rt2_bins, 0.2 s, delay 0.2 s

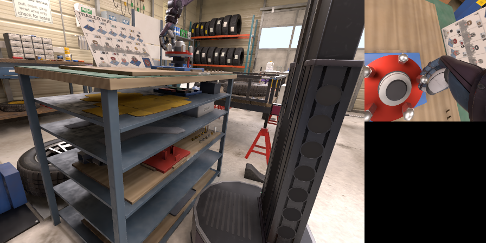R 496 -181 980, -33 -18 -93, 80 46 -38, 14, tips 11 27 104, 20 55 105, 5 53 105, -8 34 52, -17 34 47. Base. Camera 125 707 891, 29 -91 -30, -95 -32 5

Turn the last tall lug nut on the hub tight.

0 128 127 128 128 128 39 255 129 124 130 128 130 128 128 130 129 128 128 127 128 128 127 128 128 128
